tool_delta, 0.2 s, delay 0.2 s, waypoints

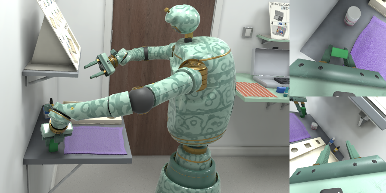R -241 461 1595, -76 29 -59, -58 -72 38, 50. L -315 642 1170, -29 82 49, 86 0 51, 33. Base. Camera 679, 3 34 94, 100 -8 0

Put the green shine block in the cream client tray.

R499500500500500500500 L509500488500499500494 B500500500
